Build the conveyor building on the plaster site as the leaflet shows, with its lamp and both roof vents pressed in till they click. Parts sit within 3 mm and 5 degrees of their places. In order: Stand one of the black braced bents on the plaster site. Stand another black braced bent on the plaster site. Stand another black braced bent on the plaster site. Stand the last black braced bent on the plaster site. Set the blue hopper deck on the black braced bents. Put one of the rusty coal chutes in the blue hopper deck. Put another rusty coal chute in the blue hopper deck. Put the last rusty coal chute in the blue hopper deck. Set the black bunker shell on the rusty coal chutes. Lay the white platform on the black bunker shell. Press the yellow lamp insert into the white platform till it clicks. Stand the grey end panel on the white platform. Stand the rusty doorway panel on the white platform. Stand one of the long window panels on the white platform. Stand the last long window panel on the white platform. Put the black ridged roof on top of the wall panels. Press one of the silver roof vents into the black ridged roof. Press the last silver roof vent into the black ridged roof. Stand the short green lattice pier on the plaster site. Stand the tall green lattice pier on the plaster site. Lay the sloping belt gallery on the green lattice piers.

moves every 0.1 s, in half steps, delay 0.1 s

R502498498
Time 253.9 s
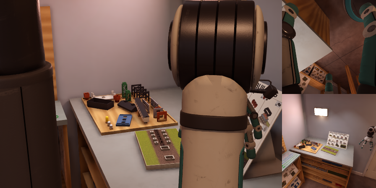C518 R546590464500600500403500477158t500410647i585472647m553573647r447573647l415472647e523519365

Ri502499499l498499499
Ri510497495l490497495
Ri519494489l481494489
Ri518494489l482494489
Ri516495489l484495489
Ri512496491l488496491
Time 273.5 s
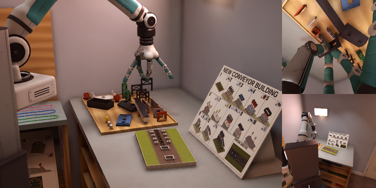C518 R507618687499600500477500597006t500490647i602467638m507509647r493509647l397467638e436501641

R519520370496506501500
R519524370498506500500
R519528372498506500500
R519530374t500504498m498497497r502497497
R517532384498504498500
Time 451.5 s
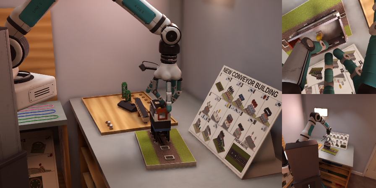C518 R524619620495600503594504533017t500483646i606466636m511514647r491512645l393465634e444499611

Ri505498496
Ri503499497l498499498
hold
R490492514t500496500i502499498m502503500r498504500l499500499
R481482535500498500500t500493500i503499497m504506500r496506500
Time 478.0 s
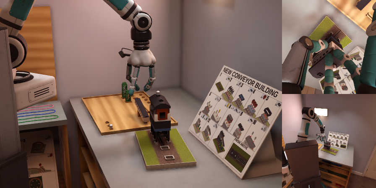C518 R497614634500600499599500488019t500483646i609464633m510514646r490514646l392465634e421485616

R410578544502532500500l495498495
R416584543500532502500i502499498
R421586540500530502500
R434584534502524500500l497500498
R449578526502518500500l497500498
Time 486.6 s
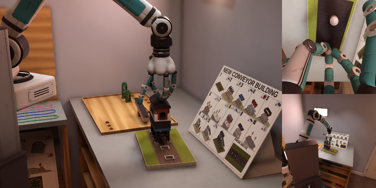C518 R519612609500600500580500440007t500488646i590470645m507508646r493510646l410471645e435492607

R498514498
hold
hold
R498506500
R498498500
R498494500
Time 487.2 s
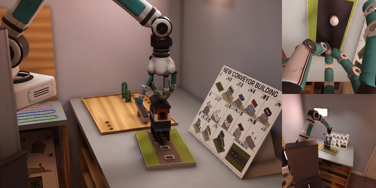C518 R519612609500600500580500440007t500488646i590470645m507508646r493510646l410471645e435492607

R498492498
R498492498
hold
Ri499501501r507489493l501500500
hold
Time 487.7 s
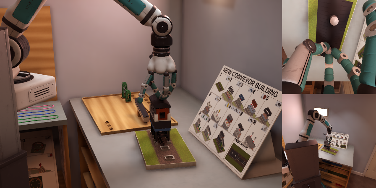C518 R519611608500600500580500440007t500488646i590470645m507508646r493510646l410471645e435492607

hold
R498502500
R498504500
hold
hold
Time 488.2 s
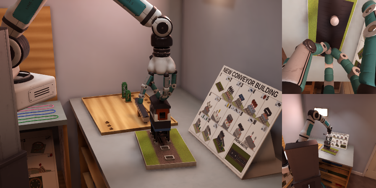C518 R519612609500600500580500440007t500488646i589471645m507508646r493510646l411471645e435492607

hold
Rt500507496m496495496r504494496
Rt500499500m500499500r500499500
R498498500m500501500r500501500
Rm500501500r500501500
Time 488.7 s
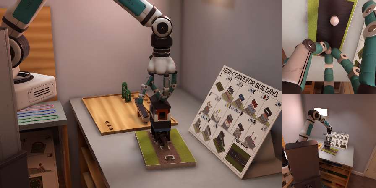C518 R519612609500600500580500440009t500486647i589471645m507509647r492510647l411471645e435492607

Rt500500499m500501499r499501499
R498496500t500499499m501501499r499501499
R498482500t500495500i502499499m503505500r497504500l498500499
R497466505500498500500t500491500i512496493m506508500r495507500l488496494
R491460522500494500500t500491501i513496492m506509501r495508501l487496492
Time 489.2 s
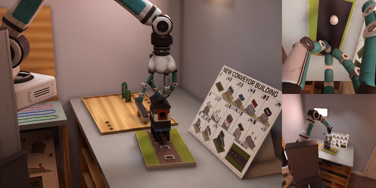C518 R519610609500600500580500440016t500483646i590471645m509512646r490513646l410471645e434492607

R485466547500488500500i513496492l487496492
R477480576500478500500i512496491l488496491
R469492600500472500500i510497492l490497492
R465502615500468500500i509497493l492497493
R464508621500466500500
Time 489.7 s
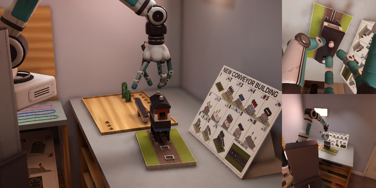C518 R514604627500600499589500455033t500476647i608465633m514519647r486520647l391465633e429489612

R466514621502466500500
R466518621502466500500
R464520619502466502500
R464522619502466502500
R465524619502468500500
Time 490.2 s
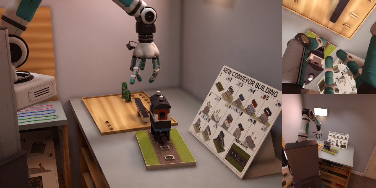C518 R505609660500600499599500485033t500476647i613464629m514520647r486520647l388463629e428490624

R465526619502468500500
R465526619502466500500
R465530617502466500500
R465532617502468500500
R467534616502468500500
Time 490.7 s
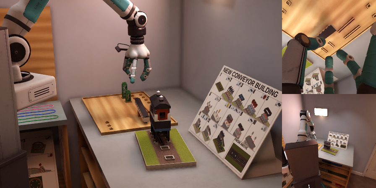C518 R496617692500600499599500516033t500476647i613464629m514520647r486520647l388463629e430496638

R467536614502468500500
R467538614502468500500
R467540612502468500500
R468544608502468500500
R472548595502472500500
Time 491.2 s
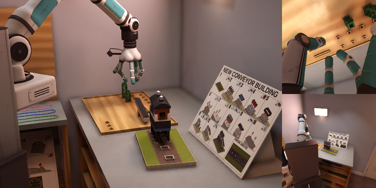C518 R488627723500600499590500544033t500476647i613464629m514520647r486520647l388463629e431508656

R478550578502478500500
R485548551502486500500
R492544526502492500500
R497526507
R500508498
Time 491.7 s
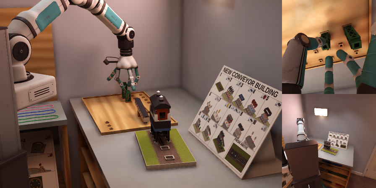C518 R483640739500600499582500558033t500476647i613464629m514520647r486520647l388463629e432522669

hold
hold
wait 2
R501498496
R503498495
hold
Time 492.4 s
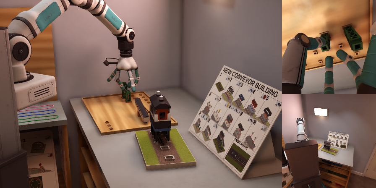C518 R484640738500600500582500557033t500476647i613464629m514520647r486520647l388463629e432523669

hold
hold
R500512498
R500526498500502500500
R500532498
R500530498
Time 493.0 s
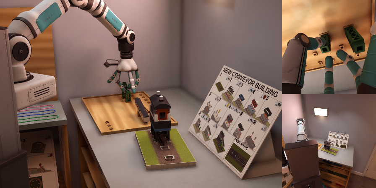C518 R484643738500600500582500557033t500476647i613464629m514520647r486520647l388463629e433525669

R500524498500500500500
R500520498
hold
hold
R499498496
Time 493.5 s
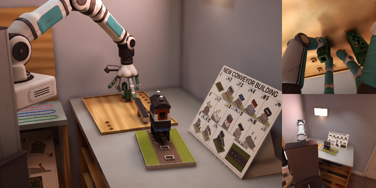C518 R484650738500600499582500557033t500476647i613464629m514520647r486520647l388463629e434528671

hold
Rt500502500m499498500r501498500
Rt500506500m497495500r503495500
hold
Rt500506500m496495500r504495500
Rt500502499m498498499r502498499
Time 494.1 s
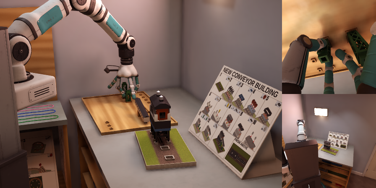C518 R484650738500600499582500557025t500480647i613464629m512516647r488517647l388463629e434528671

Rt500505497i498500501m497497497r503496497l502501502
Rt500508495i495501504m496495496r504493495l505502504
Ri492502507l506502505
Rt500508496i493502505r504492496l506502505
R500492498t500507497i496502503m499498499l506502505
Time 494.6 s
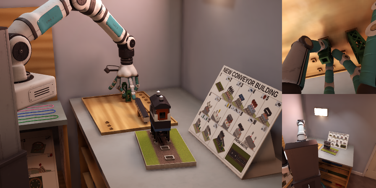C518 R484650738500600499582500557017t500483646i606465635m508511644r489516647l392465633e434528671

R500486498i497501502r504491496l506502504
R500480498t500506497i494502504l506502504
R500478498i494502504l506502504
Rl506502504
Ri496501502r504490495l506502504
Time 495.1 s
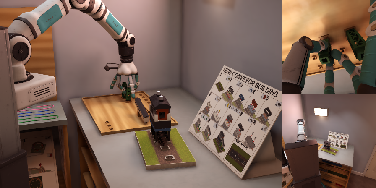C518 R484646738500600500582500557016t500483646i598468641m507509643r489517647l400468639e434526670

R500498498l507502504
Ri497501501l507502504
R501494494i497501501
R503480481i496501502
R507462465
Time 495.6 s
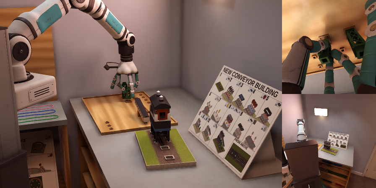C518 R484646738500600499582500557016t500483646i593470643m507509643r489517647l409470644e433526670

R511452440500502500500
R515454415
R516456394500502500500
R514458381498504498500
R509462373498504498500
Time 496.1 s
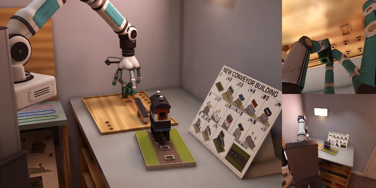C518 R487635721501600500583500556016t500483646i590470645m507509643r489517647l411471645e433511659

R505466372498504500500
R503468372
R503470372498502500500
R502472370498504498500
R502474370
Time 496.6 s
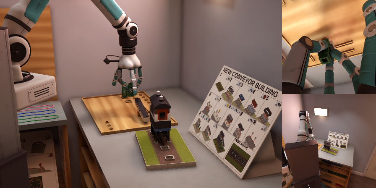C518 R488626687501600499585499553016t500483646i590470645m507509643r489517647l411471645e428496640

R502476370498504500500t500505498i499501500r503489495
R502478370498504500500
R506478370498504498500
R509478371
R515480370498502498500
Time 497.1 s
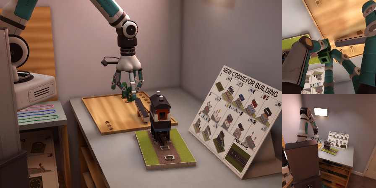C518 R489620653502600499587498550016t500482646i589471645m507509643r488515647l411471645e422487623

R519482370498504500500
R525482371498504500500
R533484374498504498500
R542486376496504499500
R550488379
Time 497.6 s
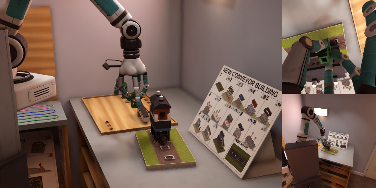C518 R495616619503600499588498548016t500482647i589471645m507509643r488515647l411471645e419484610

R559490384498504498500t500507496r505491495
R568492387
R576496391498504498500
R580506399
R574530416498502498500
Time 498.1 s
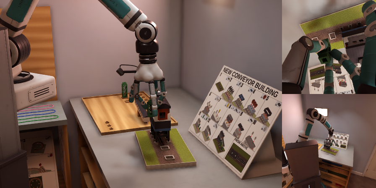C518 R511614588504600498589498545016t500483646i589471645m507509643r489516647l411471645e429489601

R563554438498502498500
R537580466
R515594490
R500588502
R498570502
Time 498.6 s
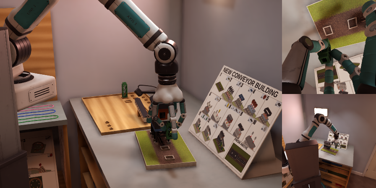C518 R524632574504600497590498544016t500483646i589471645m507509643r489516647l411471645e448503593

R498550502
R498536500
R498520500
R498506500
hold
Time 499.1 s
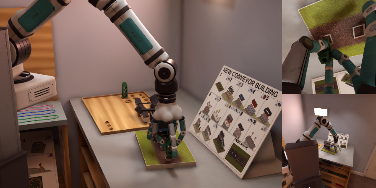C518 R524643574504600497590498544016t500483646i589471645m507509643r489516647l411471645e452508592

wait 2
Rt500506497
R496498503
hold
R496498503
hold
